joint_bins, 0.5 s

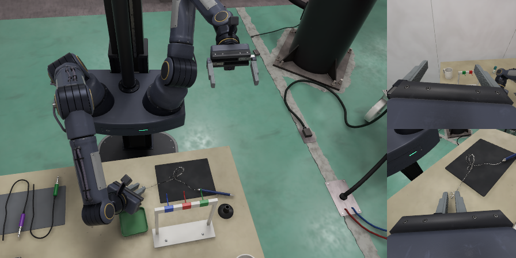R joints -27 69 -25 63 40 93 39, 457 51 30, -62 45 -64, 59 81 0, 15. L joints 11 -49 -7 129 40 21 111, 328 332 412, 100 0 -9, -1 -100 -8, 110. Torso joints 488. Camera 954 116 1054, -58 11 -80, 8 99 8

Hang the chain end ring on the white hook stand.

127 125 128 145 135 110 130 35 128 128 128 128 128 128 128 255 128
